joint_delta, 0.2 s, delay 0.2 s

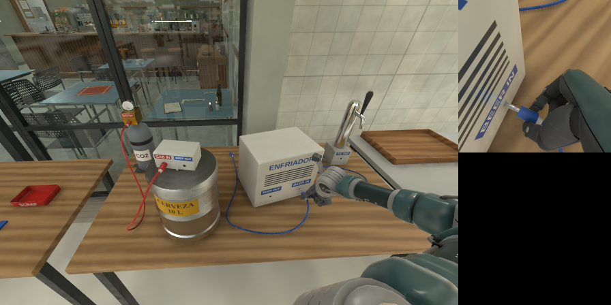R joints 107 115 -130 91 -122 47 -61, 285 -670 45, 54 15 -83, -35 -86 -38, 2, tips 15 35 124, 16 60 125, 7 45 63, -10 43 56, -22 42 51. Torso joints 730. Base. Head -44 36. Camera 113 -68 667, 58 -56 -59, -70 -72 0

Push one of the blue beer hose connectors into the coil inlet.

R497502506502502502497498t501515495i502484494m500499500r500500500l500500500 B500500500
